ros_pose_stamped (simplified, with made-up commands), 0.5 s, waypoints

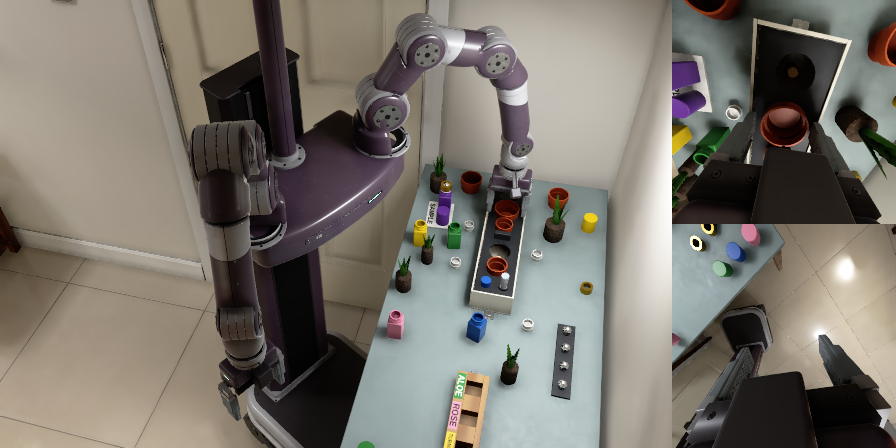R 299 -404 1054, 0 0 -100, 0 -100 0, 94. L 248 464 880, 0 0 -100, 87 49 0, 76. Base. Camera 954 -762 2210, -53 47 -71, 70 71 -5
right_pose: {position: {x: 0.2994, y: -0.4038, z: 1.0535}, orientation: {x: -1.000, y: 0.000, z: 0.001, w: 0.000}}
right_gripper: {position: 0.0940}
left_pose: {position: {x: 0.2478, y: 0.4640, z: 0.8802}, orientation: {x: 0.504, y: 0.864, z: 0.001, w: 0.002}}
left_gripper: {position: 0.0764}
base: {forward: 0.0000, left: 0.0000, turn_left: 0.000}

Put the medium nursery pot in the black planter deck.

right_pose: {position: {x: 0.2995, y: -0.4035, z: 1.0536}, orientation: {x: -1.000, y: 0.000, z: 0.001, w: 0.000}}
left_pose: {position: {x: 0.2481, y: 0.4695, z: 0.9116}, orientation: {x: 0.504, y: 0.864, z: 0.001, w: 0.002}}
left_gripper: {position: 0.0714}
base: {forward: -0.0001, left: 0.0000, turn_left: 0.000}
